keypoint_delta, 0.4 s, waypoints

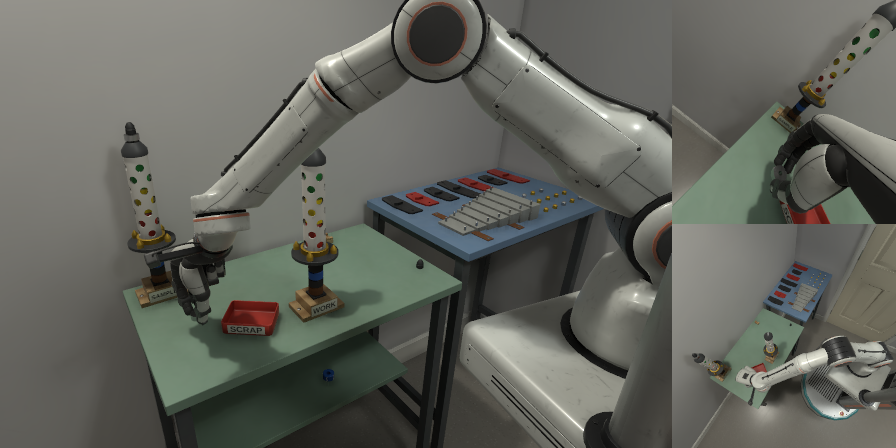R -280 536 738, 0 100 1, -60 -1 80, 20, tips 22 45 176, 33 88 178, 9 86 178, -14 58 81, -31 58 74. Base. Camera 1330, 0 42 91, 100 0 0

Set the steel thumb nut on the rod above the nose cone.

R538364540516496507521501466t501513496i499493498m499493497r499502499l500500499 B500500500
